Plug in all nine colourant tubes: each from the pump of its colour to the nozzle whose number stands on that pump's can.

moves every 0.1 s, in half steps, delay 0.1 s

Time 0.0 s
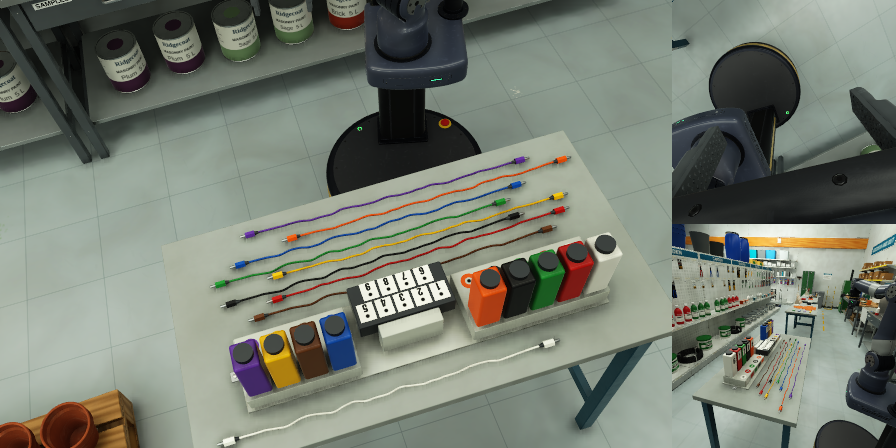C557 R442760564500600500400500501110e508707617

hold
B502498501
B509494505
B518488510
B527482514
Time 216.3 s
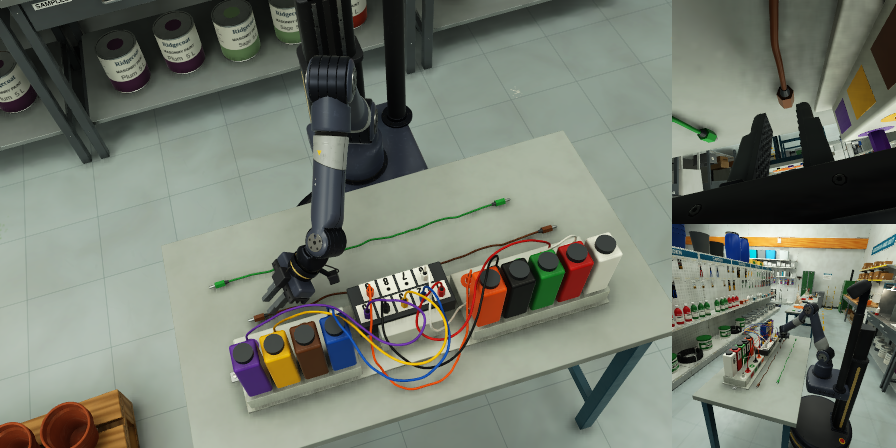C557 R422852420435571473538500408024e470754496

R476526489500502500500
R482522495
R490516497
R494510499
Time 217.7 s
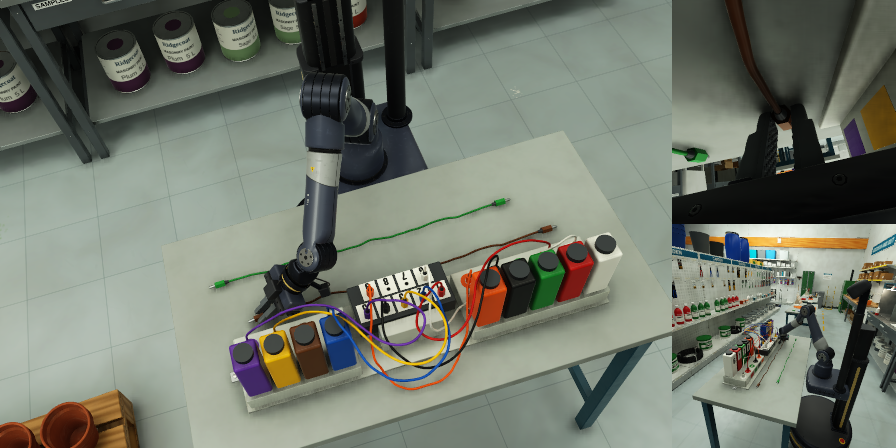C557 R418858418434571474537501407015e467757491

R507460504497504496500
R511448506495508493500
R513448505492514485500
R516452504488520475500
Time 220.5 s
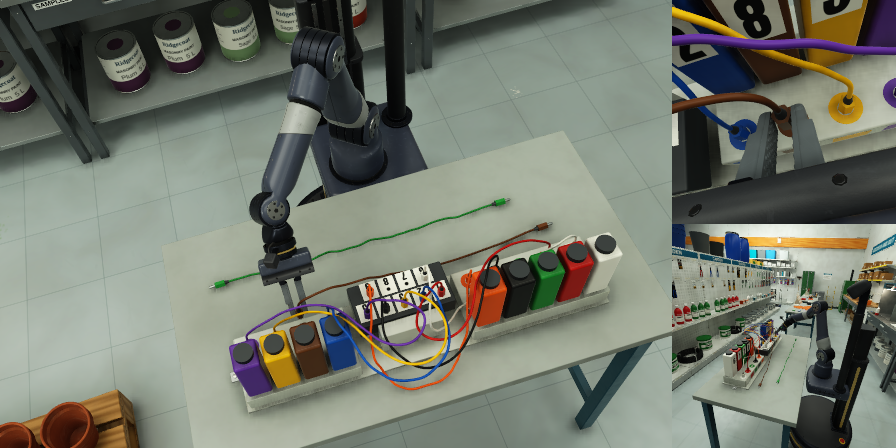C557 R446831405519571432404500473015e464747513

R504506488
hold
hold
hold
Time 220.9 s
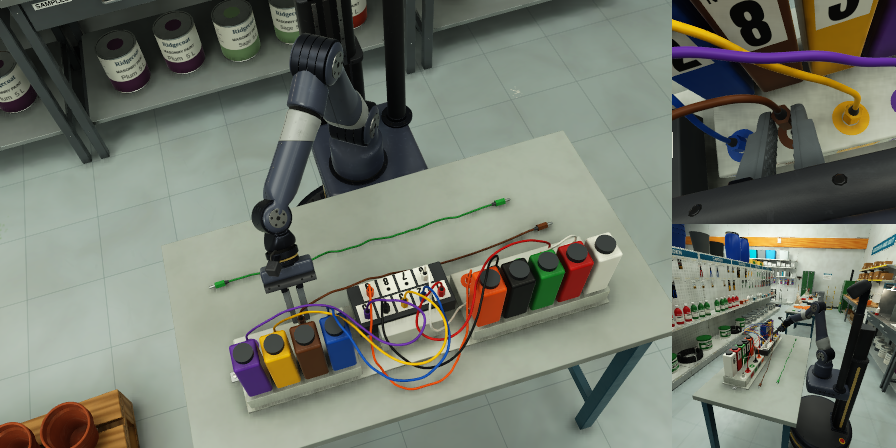C557 R447832403519571432404500473015e463748510

hold
hold
hold
R499510502
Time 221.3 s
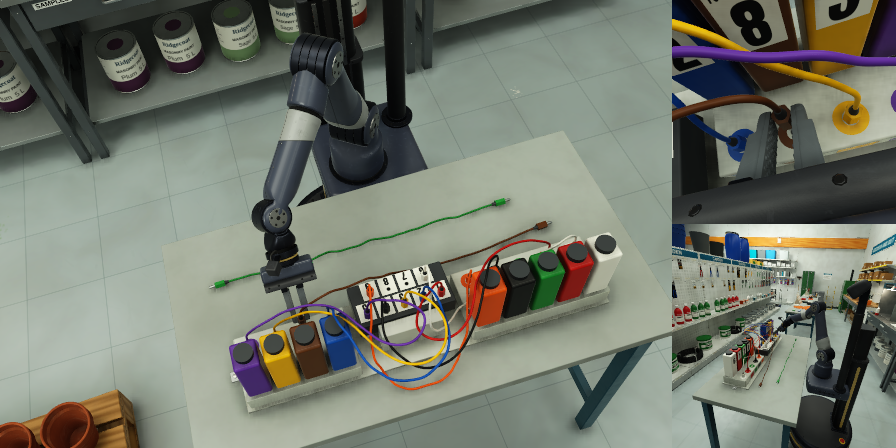C557 R447832403519571432404500473015e463748510

R499520502499500497500
R499528502497500496500
R499530502
R499528502
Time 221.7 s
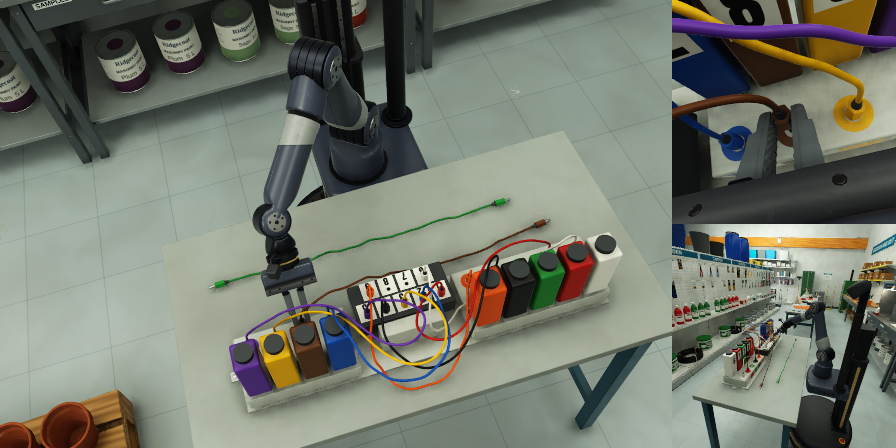C557 R447838403520570431404501473015e462749507

R501526503
R500528504
R500538504
R502544505
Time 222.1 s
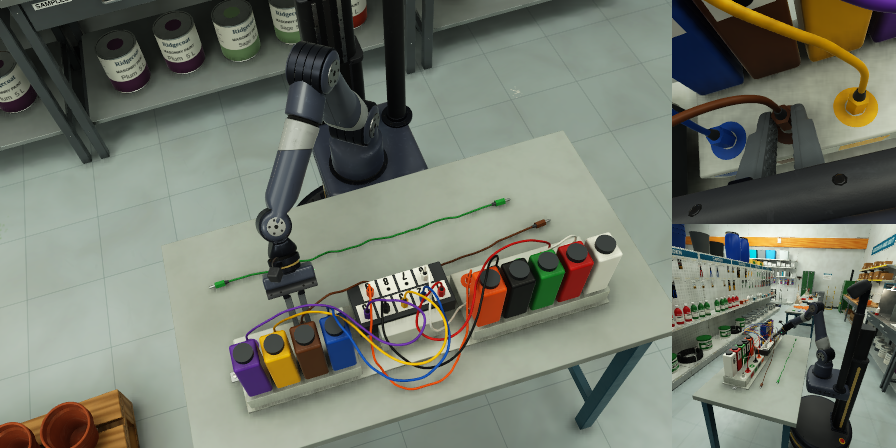C557 R447841403520568430404501473015e461750505

R502550505
R502552505
R502548505512500499500
R503532504
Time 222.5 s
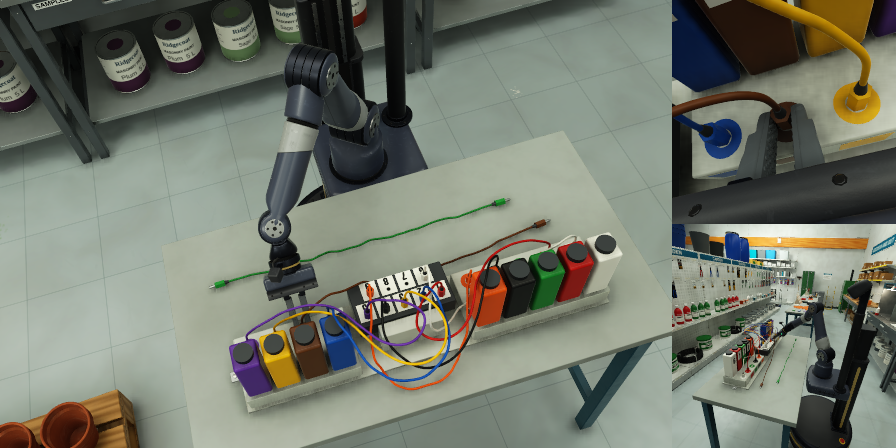C557 R447843403520566428404500473015e460751504

R503520504
R502508501
R502498501
R502496501
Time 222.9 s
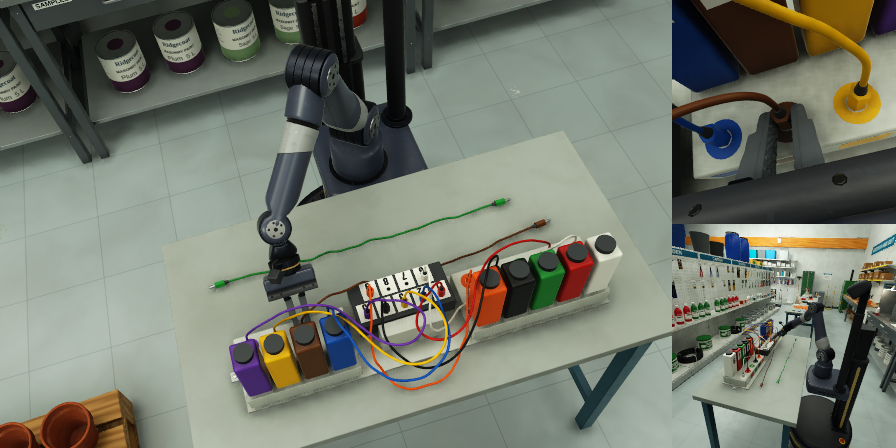C557 R447843403520569430404501474015e461751504

hold
hold
R501496503500500500510
R501496503500500500509
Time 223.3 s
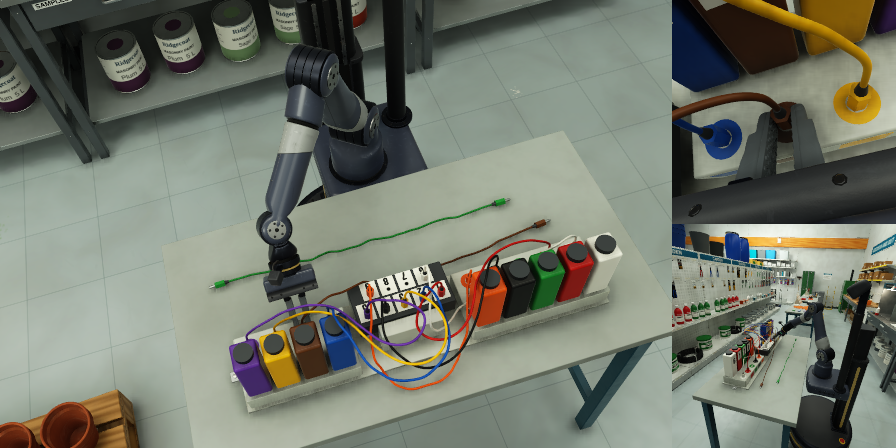C557 R447843403520570431404501474016e461751504

hold
hold
R498496504
R496488512
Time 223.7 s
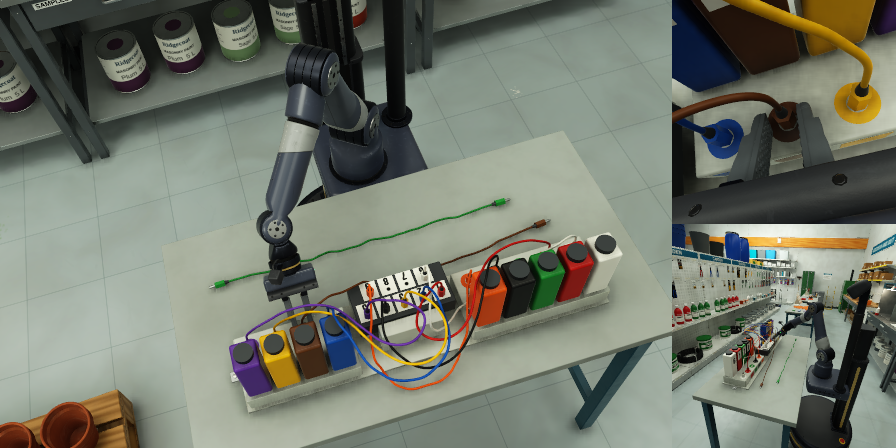C557 R447842403520570431404501474024e461750505

R493476526501500498500
R488462543504502497500
R484450559510506494500
R483442573518512492500
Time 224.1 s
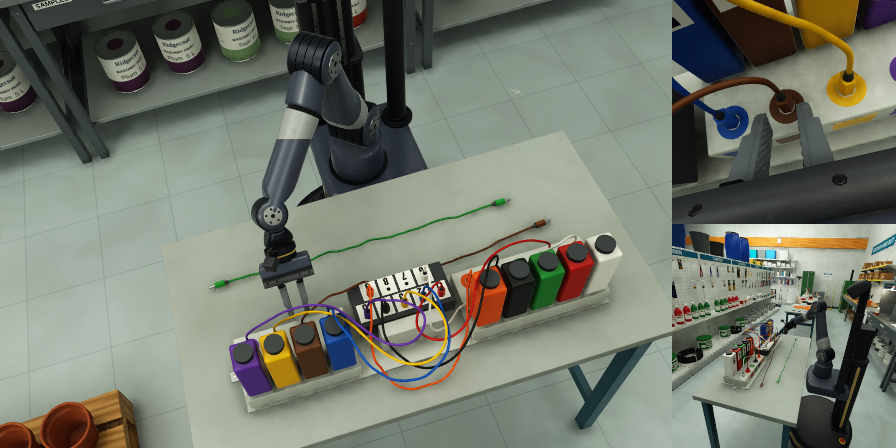C557 R444835412520571433403505476024e463747514

R498446579526518489500
R527462576533522486500
R563482564534524484500
R593498550535524485500
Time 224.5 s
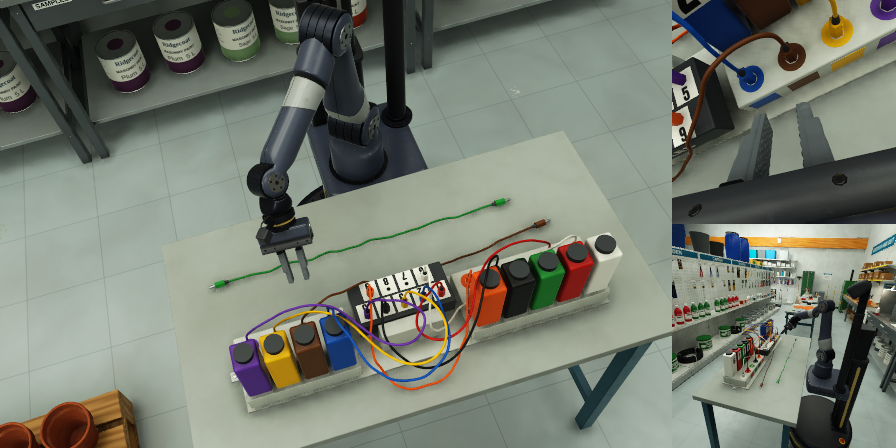C557 R447827426519581445402516491024e468743525

R615508544535524485500
R622512539534524484500
R622514539535524482500
R621514538535524482500
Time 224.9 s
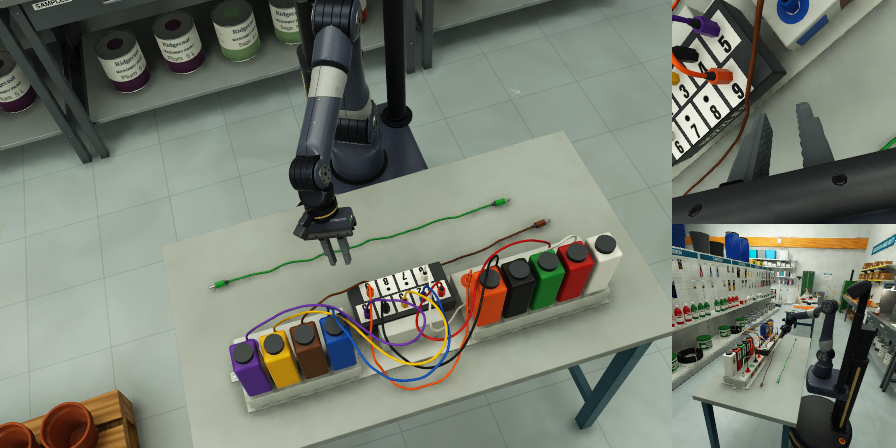C557 R475829437521592466405528517024e475742533

R623512537535524482500
R622510539535524482500
R627512539535524482500
R625512538535522482500
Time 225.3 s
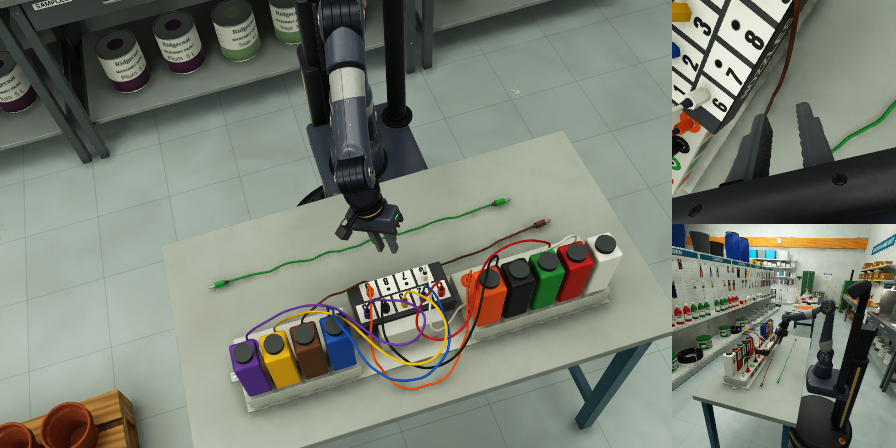C557 R502831445527595486414531542024e478742530

R627510539535524482500
R625508538533524481500
R627510539533524481500
R626508536535524482500
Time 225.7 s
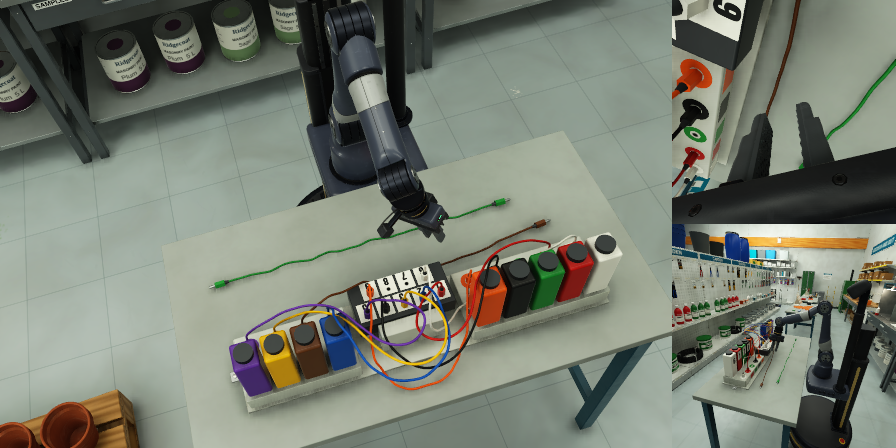C557 R529834454537593504427527563024e483743523

R626508536536524481500
R626508536534524480500
R624510535533524481500
R621510533533524481500
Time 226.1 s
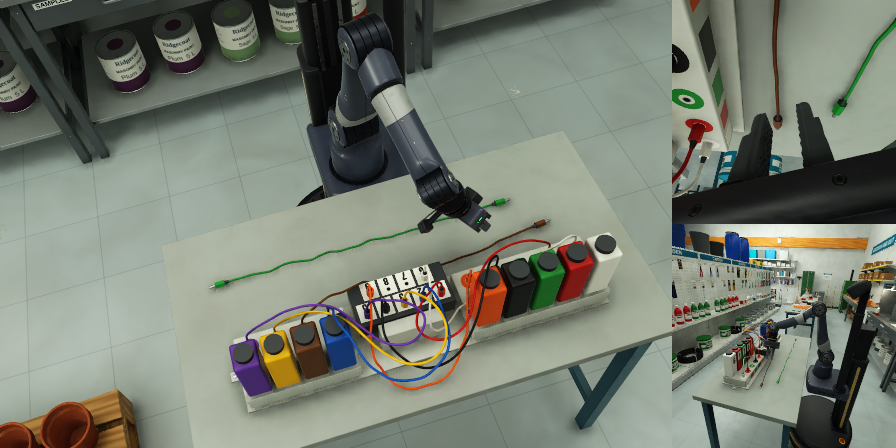C557 R556836462550584519443516581024e491746516

R606520530532524483500
R584534525529522484500
R558540518524518486500
R531536510516512491500
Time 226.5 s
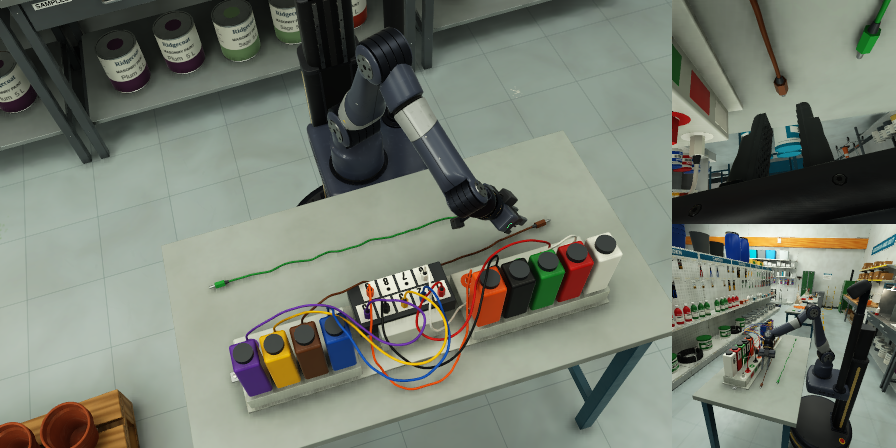C557 R575842468562574527457503590024e499751508

R514524503508508493500
hold
R500500500501500498500
hold
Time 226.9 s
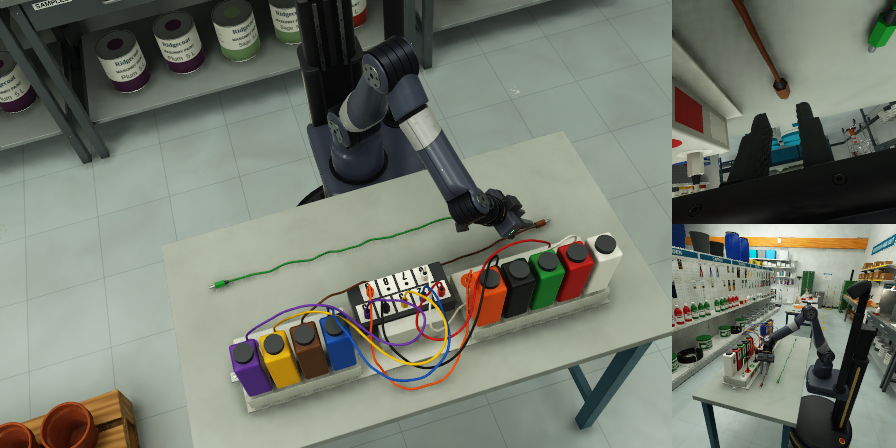C557 R577845468565571528460500592024e501752506

hold
R507508504500502500500
R519520510500504500500
R533532515500506500500
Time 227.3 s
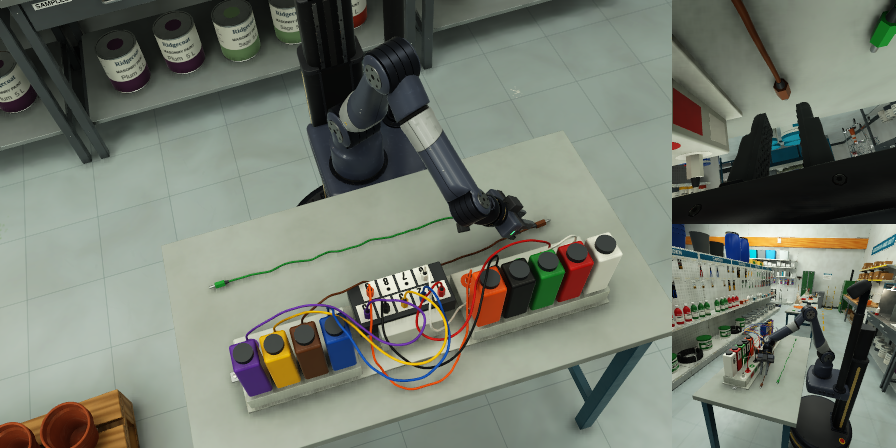C557 R579848469565571528461500592024e503753505

R541538517500506500500
R535538515
R522532510498502499500
R512524507
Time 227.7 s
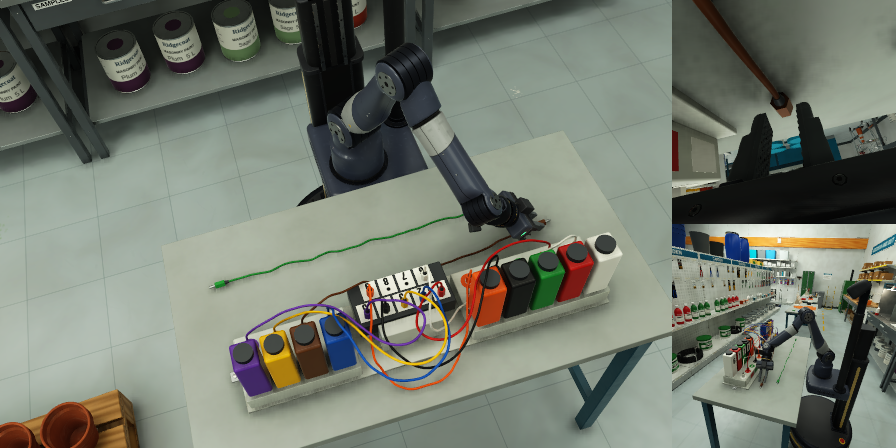C557 R586856472566571526464500593024e509756503

R507514504
R504506502
hold
hold
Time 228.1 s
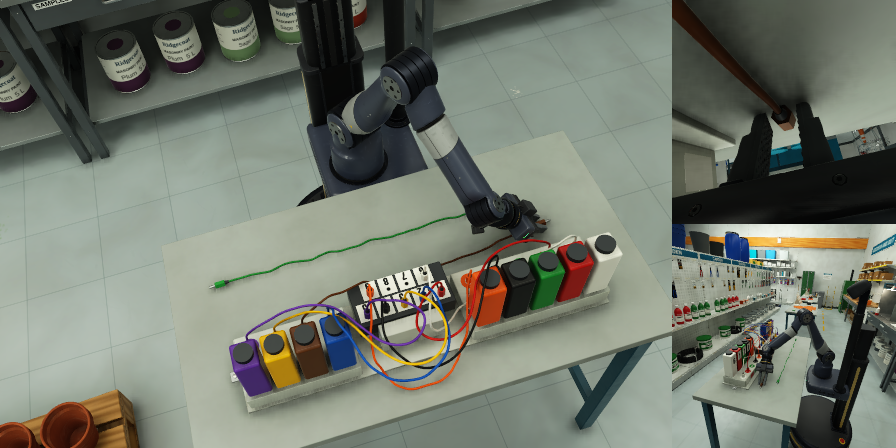C557 R588858472566571525464500593024e510757502

R497498501500500500476
hold
hold
hold
hold
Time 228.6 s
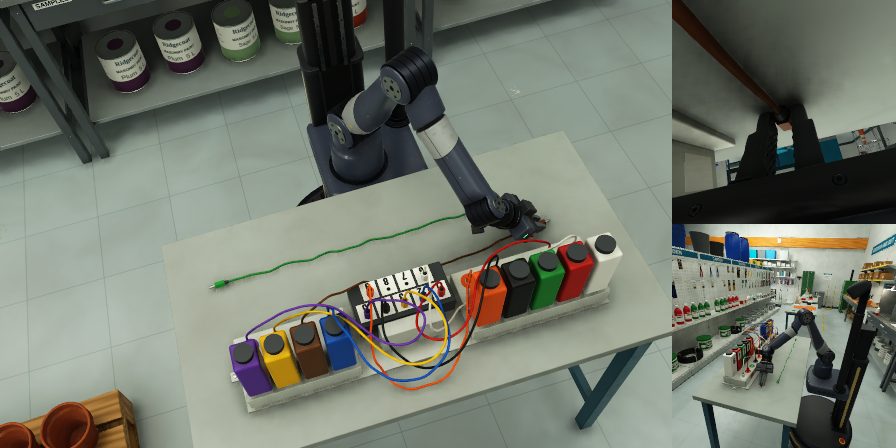C557 R587858472566571525464500593015e510757502

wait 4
R497498501
hold
hold
R496488500
R494474499
R488450498496498503500
R480430496491494504500
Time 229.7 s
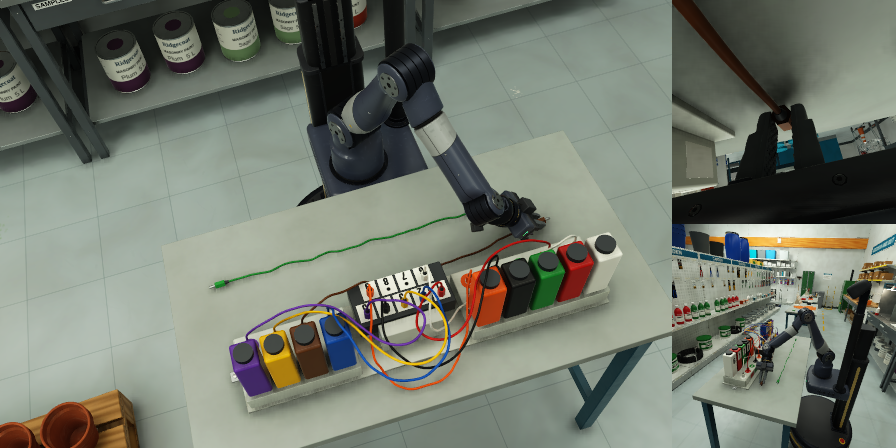C557 R586852472565571525464501593015e507755505

R468412496481490510500
R458400498472484514500
R453392499463480519500
R451392498459478521500
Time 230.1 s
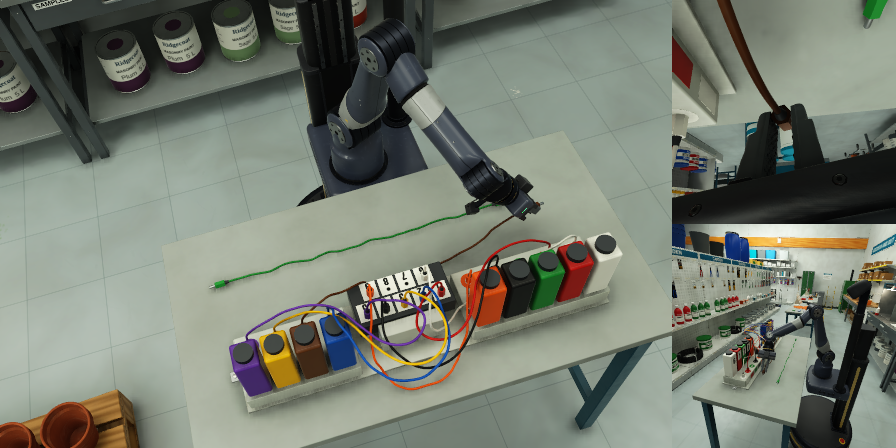C557 R578832471556582516453515587015e496746519

R449390498456478522500
R448388495456478522500
R448386495456476522500
R448386495458476523500
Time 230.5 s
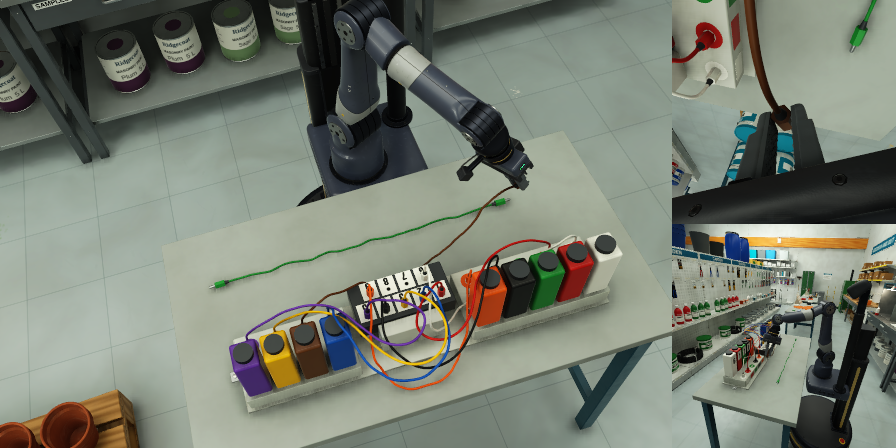C557 R568810471542591498438531572015e487743530

R449388493458476523500
R449388484455478524500
R447396467455478524500
R447404451456476522500
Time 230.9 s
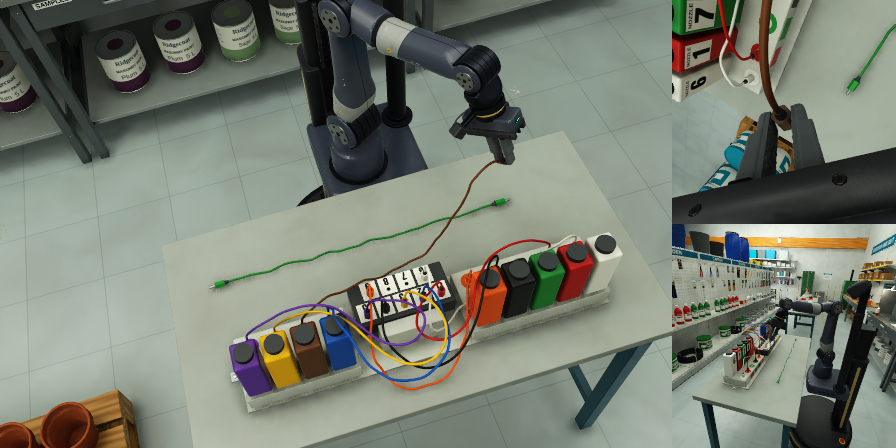C557 R557786468529592473422539549015e479741539

R446410432456476522500
R445414420456478522500
R444416415456478522500
R445414413456478522500
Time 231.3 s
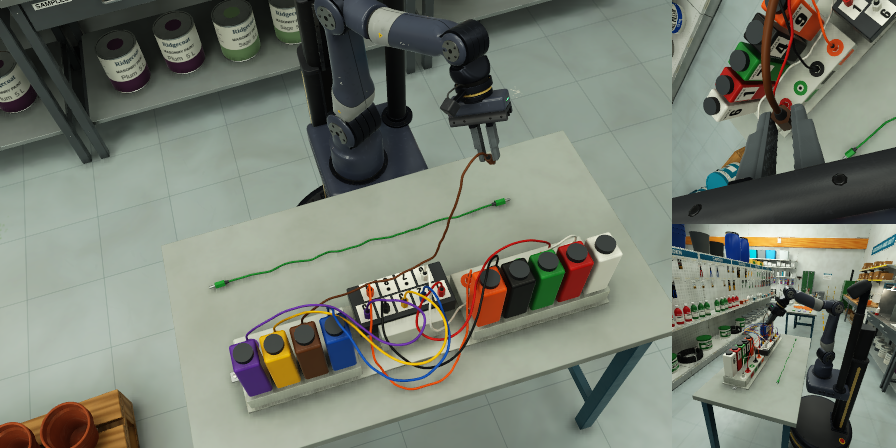C557 R544764451521582446408535517015e477741541

R446414414456478522500
R446414414456478522500
R445414416456478522500
R445416416456478522500
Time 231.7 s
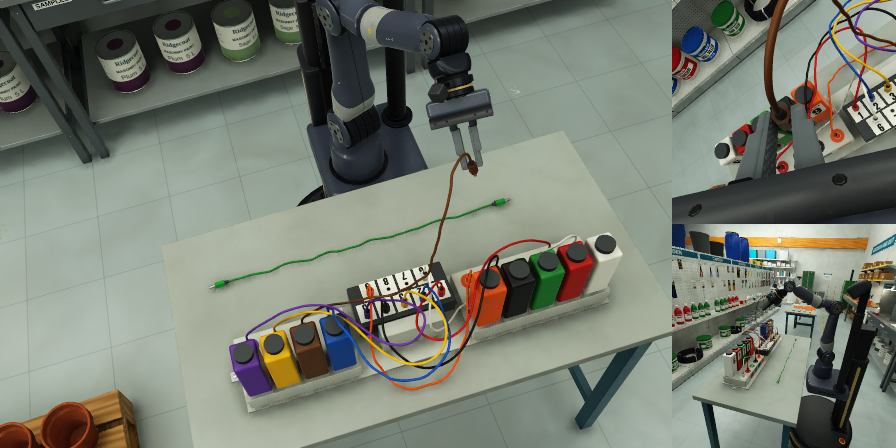C557 R532745432519564426402520492015e478741540

R450424416457478520500
R452440417461480518500
R456474417471486512500
R463514417482492508500
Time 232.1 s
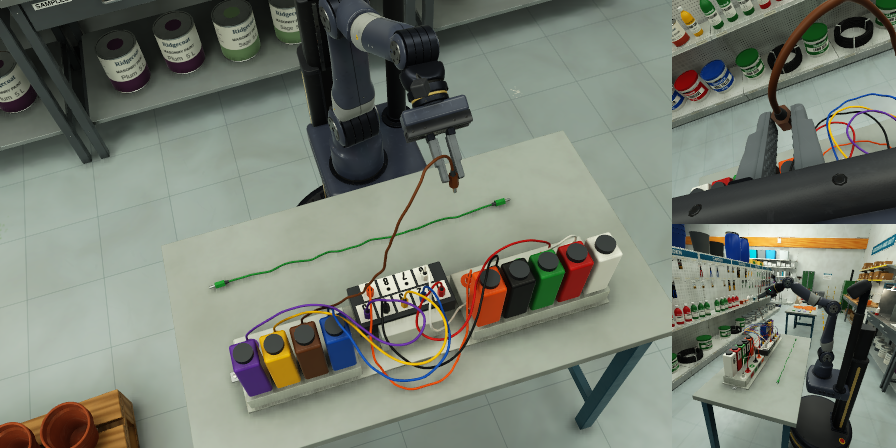C557 R522733414524545414403503475015e479741535

R469550415491496504500
R470572416
R470582420502500501500
R470590429508500502500
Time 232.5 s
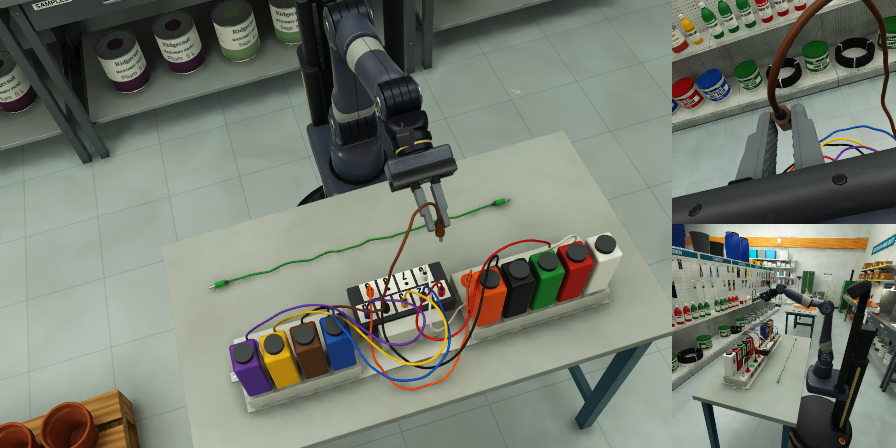C557 R516747395524543413404500473015e481743525

R471600448516500504500
R471612466526500507500
R467618485534502509500
R467622498540502510500
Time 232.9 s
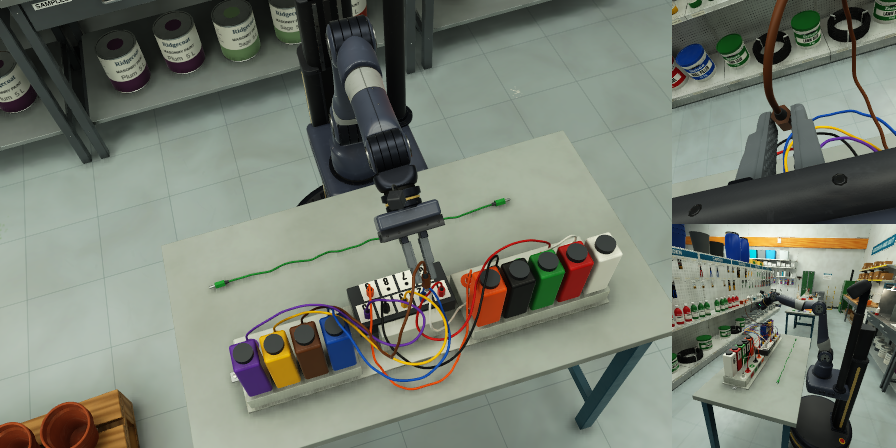C557 R509771387522558422404500473015e481745515

R467614514537500511500
R468600530532500508500
R467574557519500506500
R465550581
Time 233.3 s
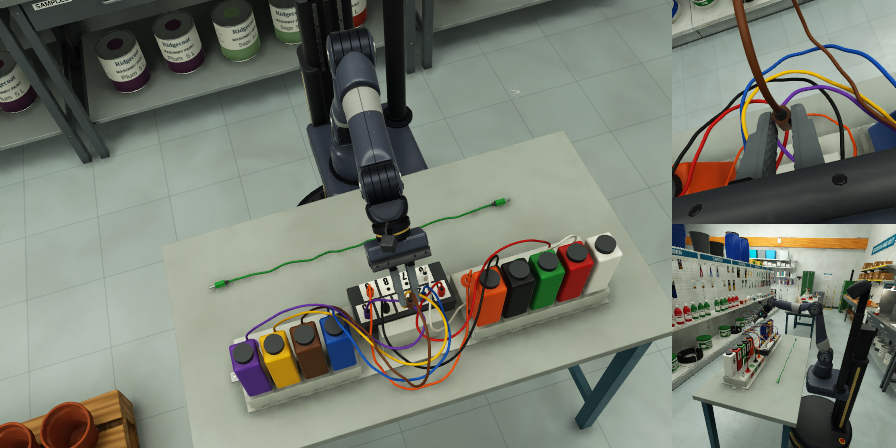C557 R503792391518575437404500473015e481747511

R465528602496500498500
R467522607492500498500
R471532600492500498500
R476548587492500498500
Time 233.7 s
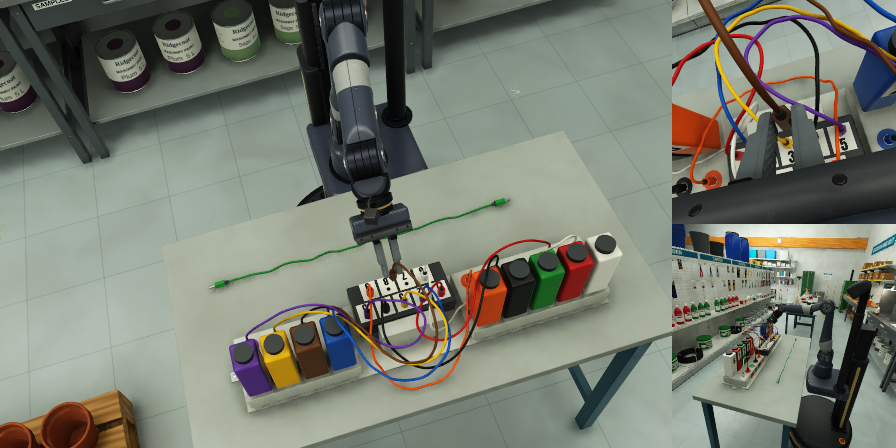C557 R496799412518573434404500473015e478742530

R481566560
R489580537498500499500
R496582512
R499570497
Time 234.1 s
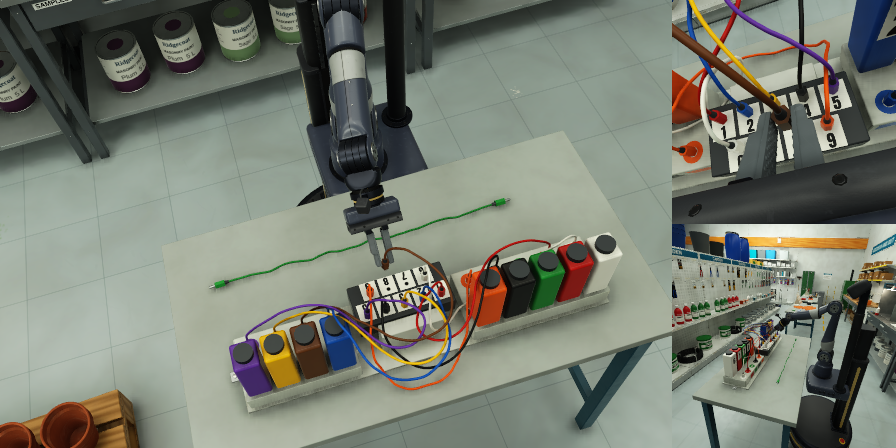C557 R493814424519570432404500473015e477741542

R500546491
R502524492
R503512495
hold
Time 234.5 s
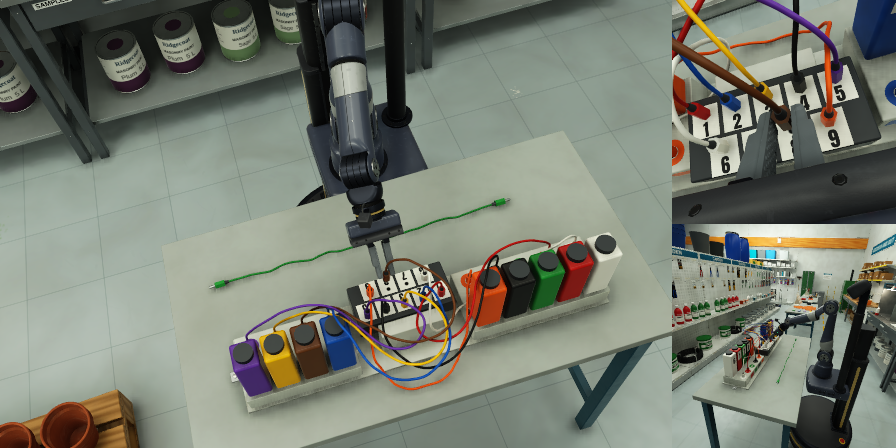C557 R494823422519571432404500473015e477741536

hold
hold
R500508500
R500518500497500501500
R502526501
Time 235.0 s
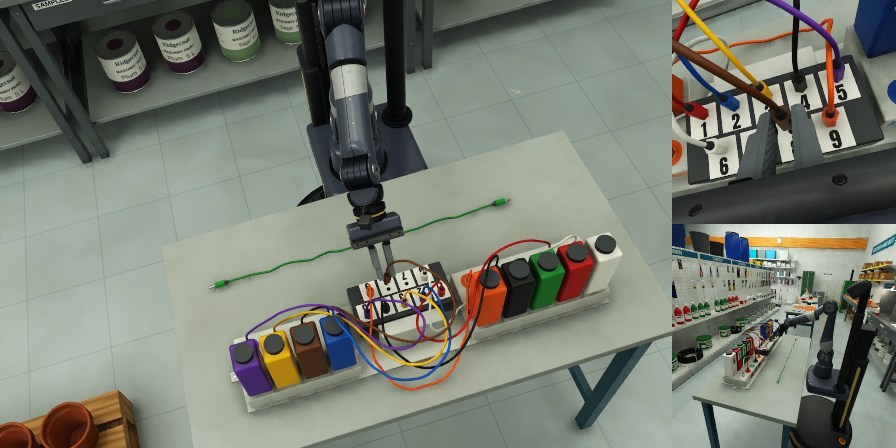C557 R494825422519570431404500473015e477742534

R502530501497500501500
R500528500
R499524502
R498528504
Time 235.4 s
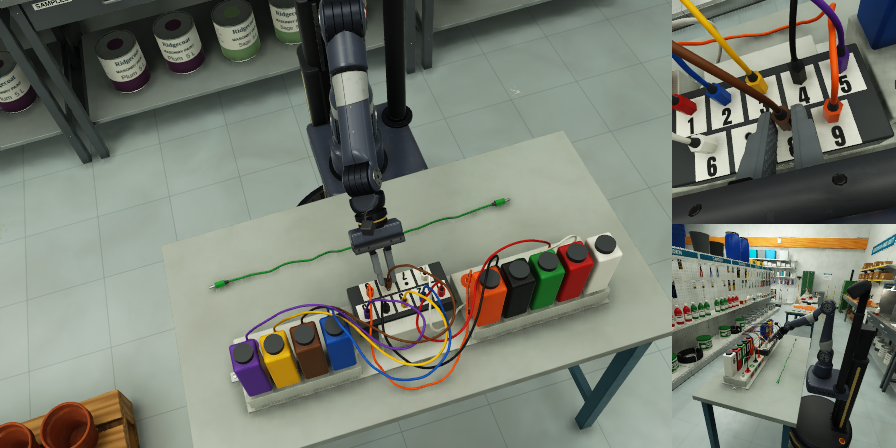C557 R494831421518569430404499473015e477742531

R498532504
R500540504
R499544506
R500544504
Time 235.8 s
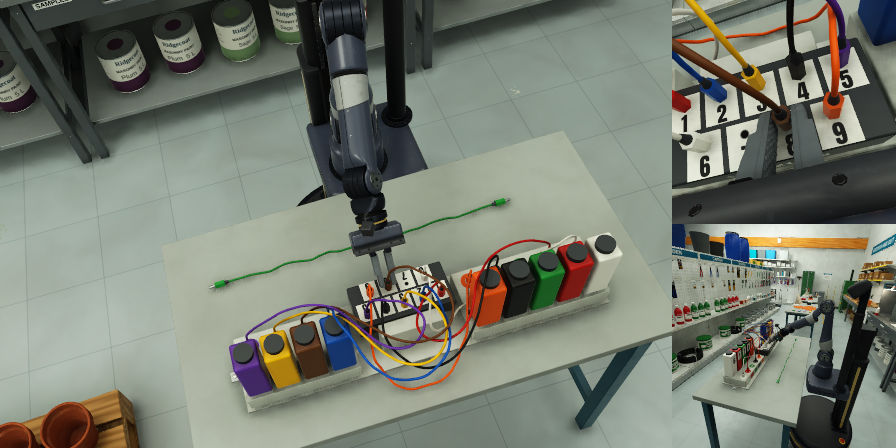C557 R494833422519566428404498474015e478742529

hold
R498536504
R499526502
R500516500
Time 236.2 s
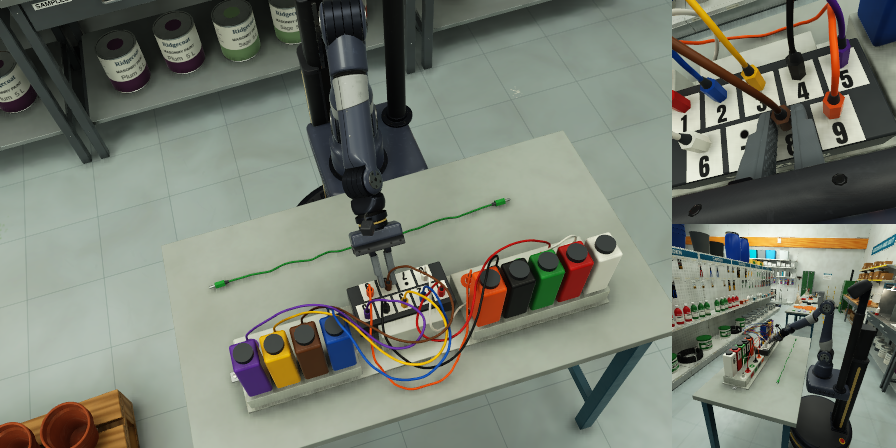C557 R494833422519567428404499474015e478742529

R500506500
R500504500
hold
hold
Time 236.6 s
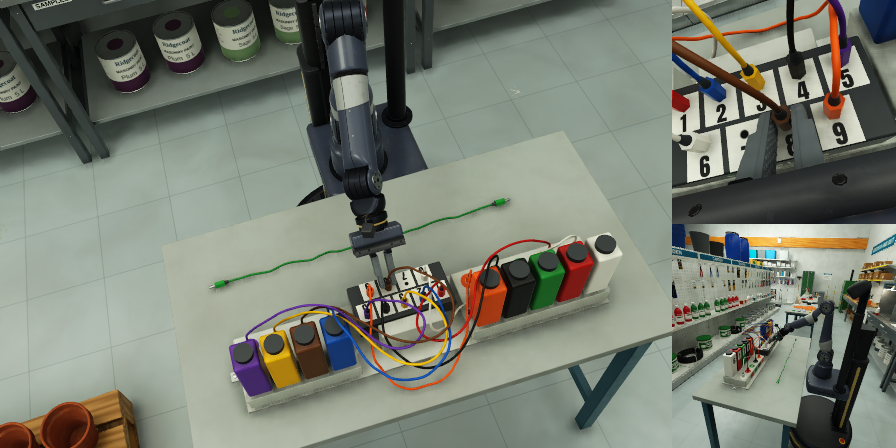C557 R494833421518569430404499473015e478742529

R499512502
R498522504
R498536504
R497548505
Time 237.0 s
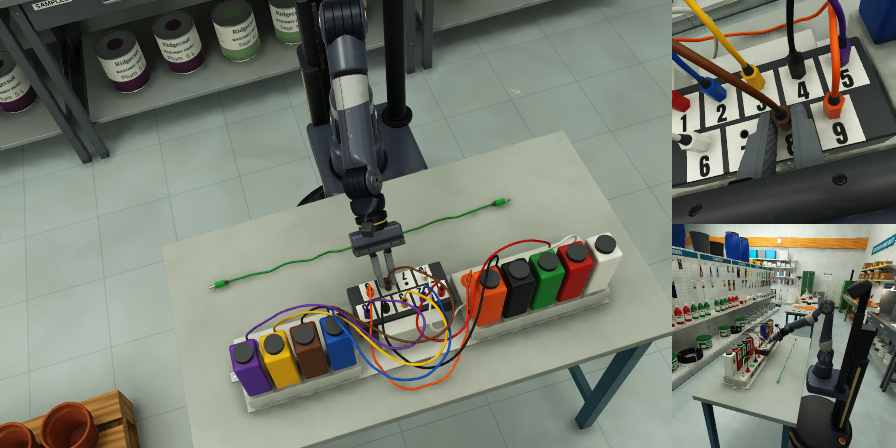C557 R494834422519567428404499474015e478742529

R499550506
hold
R500540504
R500528504
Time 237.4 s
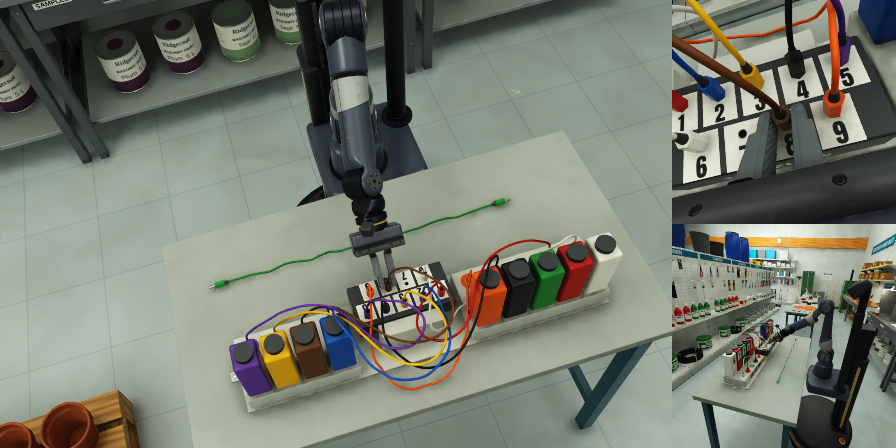C557 R494834421519566427403499474015e478742528

R499516502
R499506502
R499504502
hold
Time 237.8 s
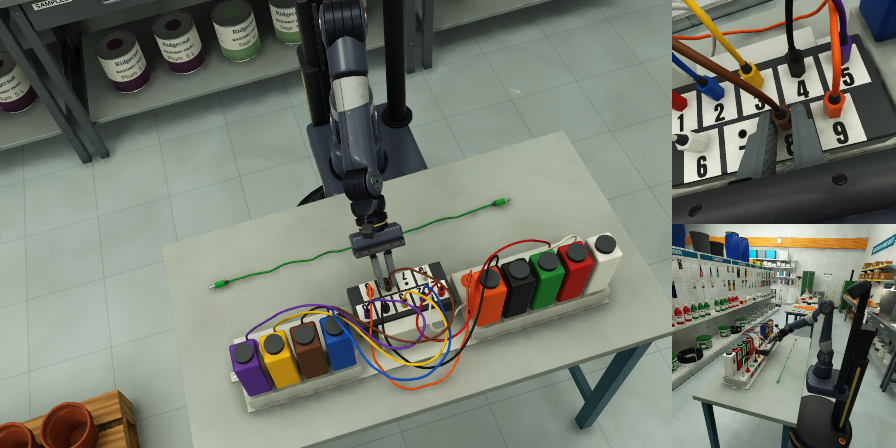C557 R494834421519568429404499473015e478742529

R499502502
hold
hold
R499502502502500501510
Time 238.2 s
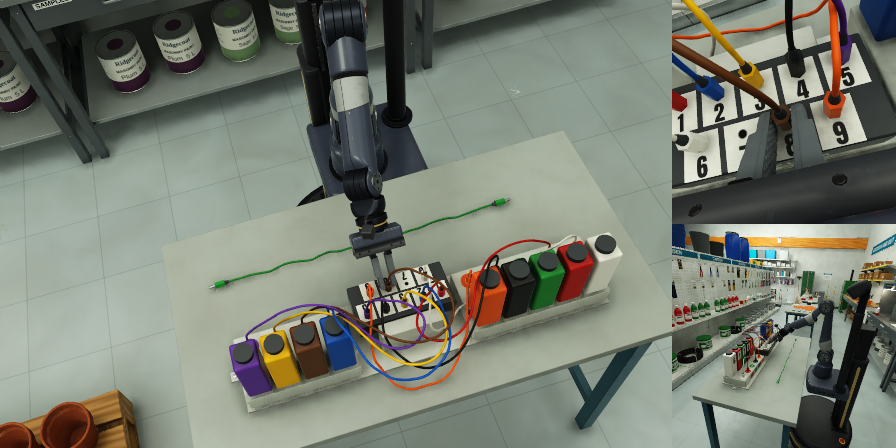C557 R494834421519569430404499473015e478742529

R499502502502500501509
hold
hold
R497500501
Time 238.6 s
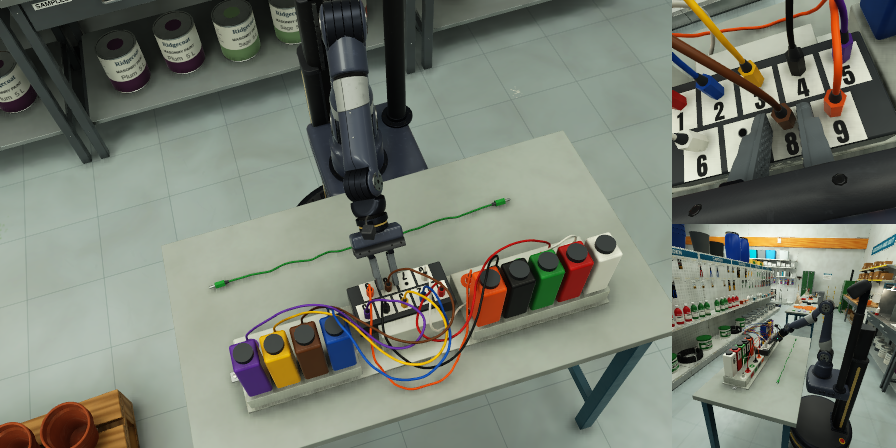C557 R494834422518569430404499473024e478742528

R496494507
R495484518
R491472534504502497500
R488464548507506495500
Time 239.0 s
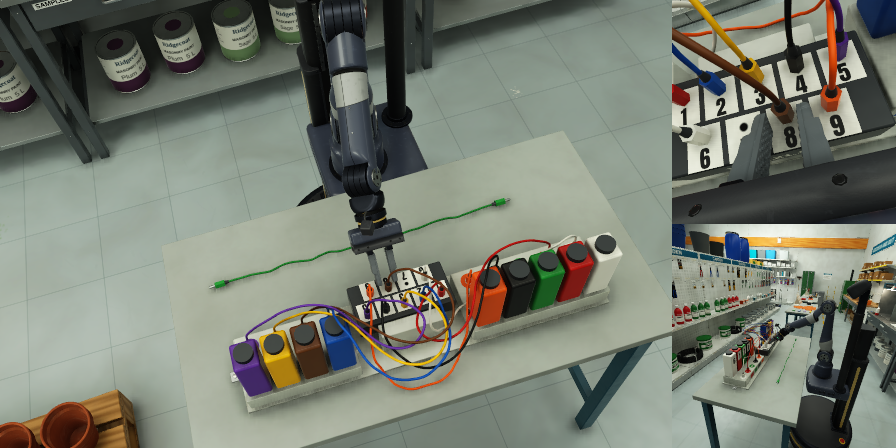C557 R493832424518570431404499474024e477742531

R483462561516514491500
R482468572526520485500
R492478573533526481500
R508490573538530480500
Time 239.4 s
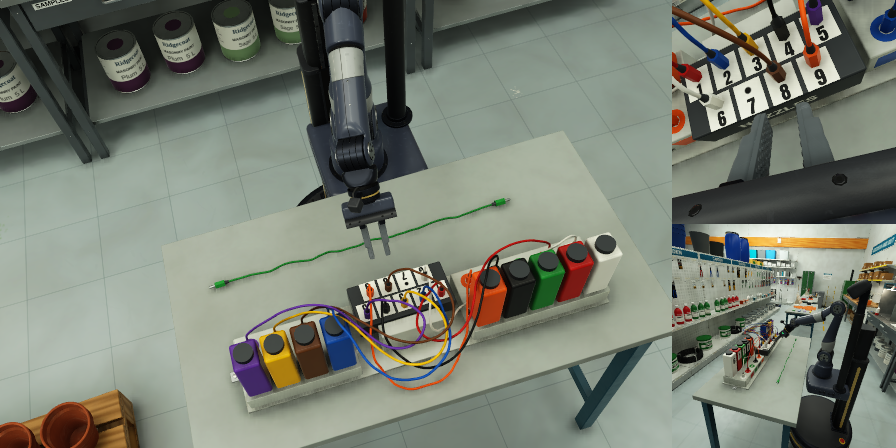C557 R490824440517579441401513489024e476742550

R533502565539532478500
R555512557539532478500
R569518553542532477500
R574520552542530477500
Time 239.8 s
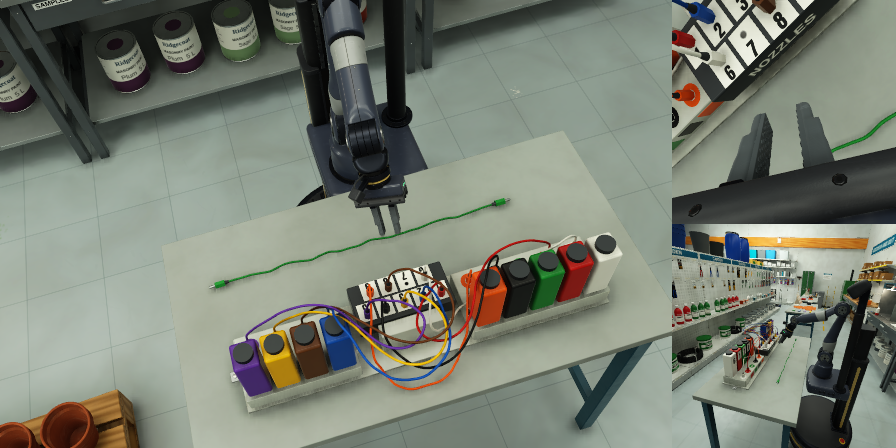C557 R500826454519591463406528519024e475742552

R579520552540530476500
R580520554540532476500
R580520554541532474500
R582518554541532474500
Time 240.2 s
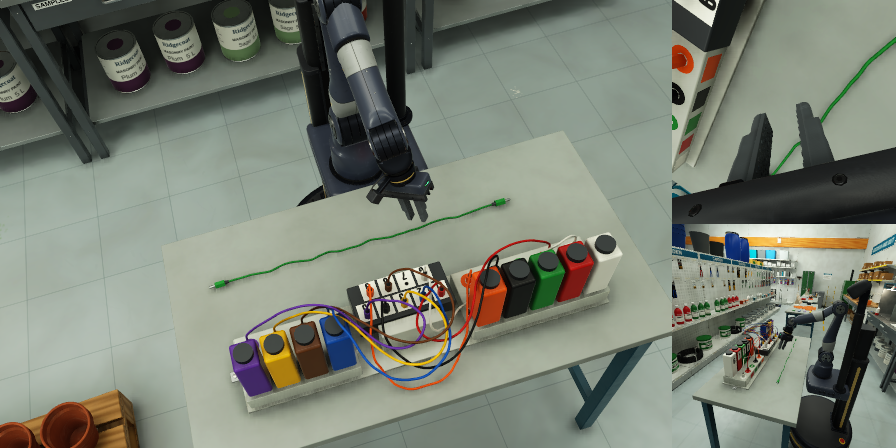C557 R517830465529594485420533549024e475741547

R582516551540532476500
R582516551540532476500
R582516551541532474500
R582516551541532474500
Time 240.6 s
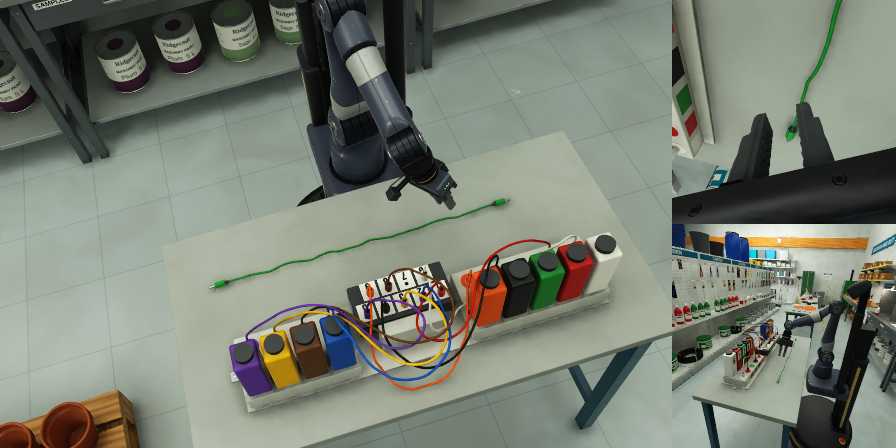C557 R535834477544590504440526576024e477741541

R576518548538532475500
R570524542538532475500
R558534531537530477500
R543542521534526480500
